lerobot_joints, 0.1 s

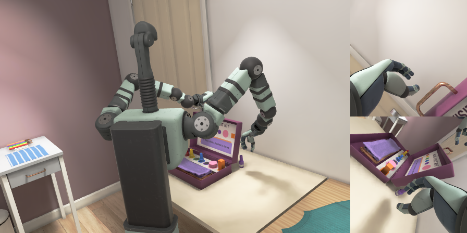R joints 152 34 -41 120 -36 -19 -87, 372 -362 151, 1 1 -100, 68 74 1, 34, tips 13 16 104, 20 63 105, 5 63 105, -8 34 55. L joints 121 1 61 96 14 44 -39, 564 -184 338, 57 -42 -70, -57 41 -71, 24, tips 13 -21 104, 20 -58 105, 5 -58 105, -9 -34 56. Torso joints 756. Base. Camera -1027 -455 798, 91 30 -30, 27 -96 -11
{"right_j1.pos": 152.2, "right_j2.pos": 34.2, "right_j3.pos": -41.2, "right_j4.pos": 120.5, "right_j5.pos": -35.7, "right_j6.pos": -19.2, "right_j7.pos": -87.2, "right_grip.pos": 42, "right_thumb_x.pos": 12.5, "right_thumb_y.pos": 16.0, "right_thumb_z.pos": 104.5, "right_index_x.pos": 20.0, "right_index_y.pos": 62.7, "right_index_z.pos": 105.2, "right_middle_x.pos": 5.4, "right_middle_y.pos": 62.8, "right_middle_z.pos": 105.4, "right_ring_x.pos": -8.0, "right_ring_y.pos": 33.9, "right_ring_z.pos": 55.5, "left_j1.pos": 120.9, "left_j2.pos": 0.5, "left_j3.pos": 61.4, "left_j4.pos": 95.9, "left_j5.pos": 14.4, "left_j6.pos": 43.7, "left_j7.pos": -38.6, "left_grip.pos": 30, "left_thumb_x.pos": 12.6, "left_thumb_y.pos": -20.7, "left_thumb_z.pos": 104.1, "left_index_x.pos": 19.8, "left_index_y.pos": -57.6, "left_index_z.pos": 105.1, "left_middle_x.pos": 5.4, "left_middle_y.pos": -57.8, "left_middle_z.pos": 105.2, "left_ring_x.pos": -8.7, "left_ring_y.pos": -33.6, "left_ring_z.pos": 55.8, "t1.pos": 755.6, "forward.pos": 0.0, "left.pos": 0.0, "turn_left.pos": 0.0}

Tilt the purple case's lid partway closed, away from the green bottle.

{"right_j1.pos": 150.2, "right_j2.pos": 35.0, "right_j3.pos": -37.9, "right_j4.pos": 115.3, "right_j5.pos": -34.4, "right_j6.pos": -18.9, "right_j7.pos": -81.6, "right_grip.pos": 42, "right_thumb_x.pos": 12.5, "right_thumb_y.pos": 15.9, "right_thumb_z.pos": 104.4, "right_index_x.pos": 20.0, "right_index_y.pos": 63.1, "right_index_z.pos": 105.0, "right_middle_x.pos": 5.4, "right_middle_y.pos": 63.3, "right_middle_z.pos": 105.4, "right_ring_x.pos": -8.0, "right_ring_y.pos": 33.8, "right_ring_z.pos": 55.5, "left_j1.pos": 120.9, "left_j2.pos": 0.6, "left_j3.pos": 61.4, "left_j4.pos": 95.9, "left_j5.pos": 14.4, "left_j6.pos": 43.7, "left_j7.pos": -38.6, "left_grip.pos": 30, "left_thumb_x.pos": 12.8, "left_thumb_y.pos": -20.3, "left_thumb_z.pos": 104.2, "left_index_x.pos": 19.8, "left_index_y.pos": -57.6, "left_index_z.pos": 105.1, "left_middle_x.pos": 5.4, "left_middle_y.pos": -57.5, "left_middle_z.pos": 104.7, "left_ring_x.pos": -8.7, "left_ring_y.pos": -33.6, "left_ring_z.pos": 56.1, "t1.pos": 755.6, "forward.pos": 0.0, "left.pos": -0.1, "turn_left.pos": 0.0}
